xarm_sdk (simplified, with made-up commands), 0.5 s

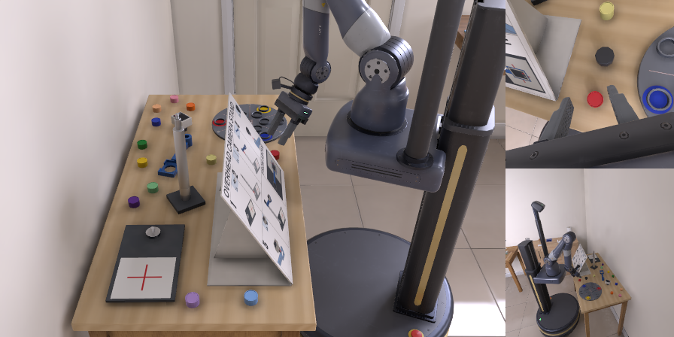R 332 48 77, 35 42 -84, 77 -64 0, 52. Base. Camera -48 1255 898, 28 -75 -60, -94 -35 0
arm.set_servo_cartesian([331.8, 48.3, 77.3, -179.7, -32.9, 49.9])
arm.set_gripper_position(399)
base.move(0.0, 0.0, 0.0)

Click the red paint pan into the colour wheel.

arm.set_servo_cartesian([330.1, 55.6, 69.0, -180.0, -31.3, 50.6])
base.move(-0.1, -0.1, 0.0)
